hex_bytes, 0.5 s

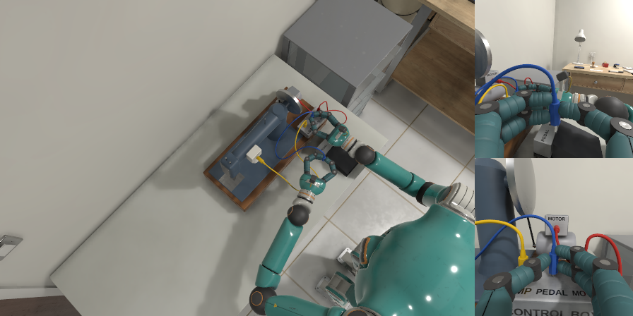R 219 1373 601, -76 -2 65, 65 -7 75, 5, tips 0 -12 145, 12 9 146, -12 11 146. L 236 1312 426, 44 0 90, 90 -1 -44, 6, tips 0 13 129, 12 -10 130, -12 -10 130. Base. Camera 2295, -5 95 31, 100 6 0

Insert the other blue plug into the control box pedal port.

7B07F27F5800800800FFF8008557CD8007AF7E18007BC7E080480480A800800800FFF800800800800800800800800800800800800
